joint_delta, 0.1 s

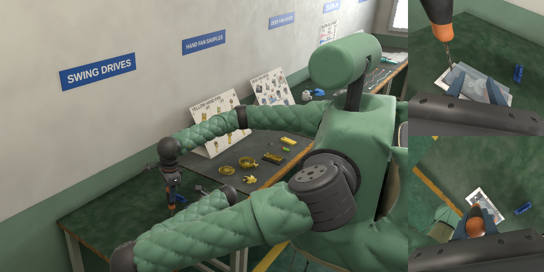R joints 70 29 -80 115 -107 96 32, 643 13 184, 1 1 -100, 78 -63 0, 29. L joints 62 22 -103 120 3 -103 -74, 620 -56 65, 81 11 -57, 14 -99 0, 48. Torso joints 737. Base. Camera 14 1001 1022, 39 -80 -45, -90 -44 0

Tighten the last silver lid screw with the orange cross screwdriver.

R521501478497518485239472 L500500500499501501500500
